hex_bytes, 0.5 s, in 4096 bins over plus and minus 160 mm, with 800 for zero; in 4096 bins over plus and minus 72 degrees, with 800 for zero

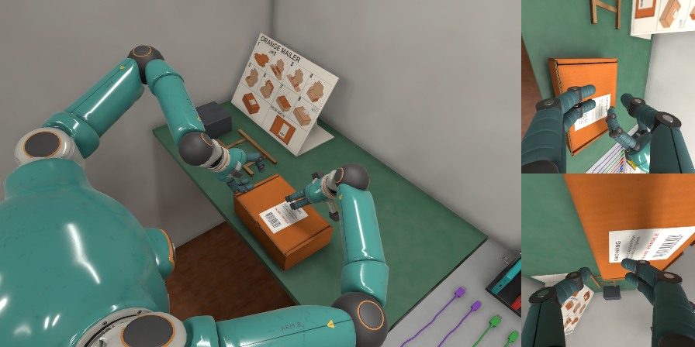R 131 725 651, -33 80 50, -84 -1 -54, 46, tips 0 -34 145, 12 27 146, -12 32 147. L -3 664 667, 52 75 41, 64 -66 39, 35, tips 0 27 146, 12 -25 146, -12 -25 146. Base. Camera 840, 2 70 71, 100 -2 0

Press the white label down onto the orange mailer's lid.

85095780C7FDABE7E1BC98008747F18007967EC80079C7F1D398F59449396427AAAF58008238018007F28008007DD802800800800
